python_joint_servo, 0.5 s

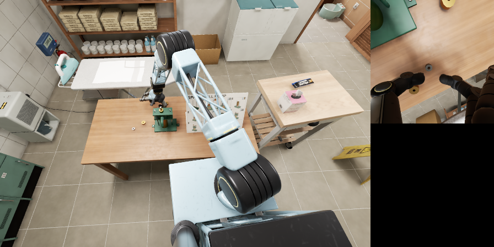R joints -18 70 4 82 9 19 -48, 782 309 858, 11 17 -98, 52 83 20, 31, tips 0 -28 159, 30 125 156, 0 26 161, -30 124 157. Torso joints 745. Base. Camera 6 194 1879, 49 -7 -87, -15 -99 0
arm.servo_j([-0.316, 1.225, 0.072, 1.426, 0.162, 0.337, -0.829])
arm.gripper.move(0.031)
arm.move_thumb(0.000, -0.028, 0.159)
arm.move_index(0.030, 0.125, 0.156)
arm.move_middle(0.000, 0.026, 0.161)
arm.move_ring(-0.030, 0.124, 0.157)
torso.move(0.745)
base.move(0.000, 0.000, 0.000)

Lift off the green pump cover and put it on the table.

arm.gripper.move(0.152)
arm.move_thumb(0.000, -0.090, 0.177)
arm.move_index(0.030, 0.125, 0.157)
arm.move_middle(0.000, 0.088, 0.179)
